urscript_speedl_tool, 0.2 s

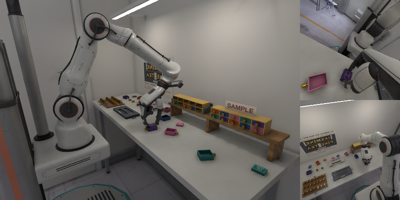R -4 365 828, 1 100 -1, -92 1 -38, 21, tips 21 37 177, 21 95 178, 9 64 90, -15 61 80, -31 59 73. Base. Camera 405, -1 28 96, 100 4 0

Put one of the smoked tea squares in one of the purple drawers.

speedl(in_tool([0.000, 0.000, 0.000, 0.00, 0.00, 0.00]), a=5)
rq_move(211)
set_thumb([-0.001, -0.010, 0.001])
set_index([0.000, 0.010, 0.001])
set_middle([0.000, 0.000, 0.000])
set_ring([0.000, 0.000, 0.000])
set_little([0.000, 0.000, 0.000])
set_base([0.000, 0.000, 0.00])
